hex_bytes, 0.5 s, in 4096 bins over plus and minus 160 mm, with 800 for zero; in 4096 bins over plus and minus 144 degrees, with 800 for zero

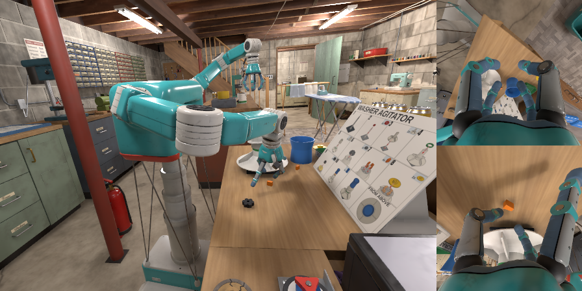R 164 328 657, 2 96 27, -66 -19 73, 31, tips 0 -22 123, 95 0 110, 0 22 123, -96 0 109. L 192 45 1132, 0 100 0, 28 -1 96, 44, tips 0 29 123, 29 0 123, 0 -29 123, -29 0 123. Base. Camera 380, -2 30 95, 100 8 0

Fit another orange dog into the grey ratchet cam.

83E7CA87E7FE80A7DFC24800800800800800800800800800800800800800800800800800800A64800800800800800800800800800800800800800800800
